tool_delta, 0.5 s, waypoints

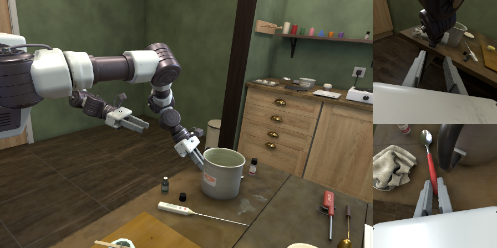R 110 462 823, 66 71 -26, -36 -1 -93, 14. L -128 348 895, 94 24 -25, -26 0 -97, 42. Camera 467, 3 33 94, 100 -8 0

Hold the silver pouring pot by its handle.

R511490461500500500495 L500500501
